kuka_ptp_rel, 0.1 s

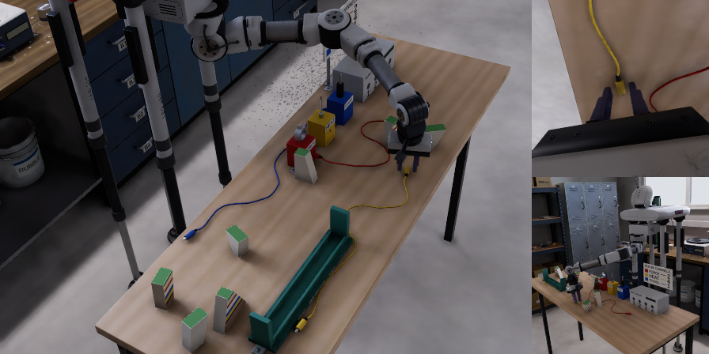R joints -26 95 105 70 86 86 35, 858 -45 28, -3 16 -99, -98 -21 0, 30. Torso joints 672. Base. Camera 1175 -1479 1296, -35 66 -67, 91 42 -6

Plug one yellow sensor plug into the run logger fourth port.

PTP_REL {A1 0.14, A2 -0.22, A3 0.14, A4 -0.31, A5 0.10, A6 -0.16, A7 0.13}
